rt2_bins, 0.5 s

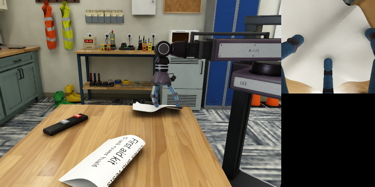R 471 -298 919, 14 11 -98, 49 86 16, 90, tips 0 -58 147, 69 40 147, -18 11 146. Camera 1148 289 1260, -65 -69 -31, -73 68 1

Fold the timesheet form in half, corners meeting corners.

0 128 128 123 128 128 128 94 128 128 128 128 128 128 128 128 128
